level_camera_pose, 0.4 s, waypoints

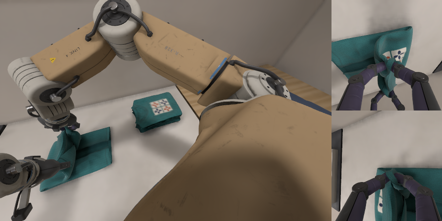R -418 390 236, -57 81 17, 81 51 29, 1, tips 0 1 145, 0 19 145. L -354 394 92, -36 88 30, -91 -26 -33, 1, tips 0 10 146, 0 -7 145. Base. Head -54 49. Camera 496, 0 76 65, 100 0 0
R396597309443581517581551529001t500500500i500500500 L411598273464588530409474467001t500500500i500500500 B500500500 E500500

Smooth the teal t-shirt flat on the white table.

R388590306440579516579554529000t500510495i500487496 L403591270467589532408478466000t500488495i500516492
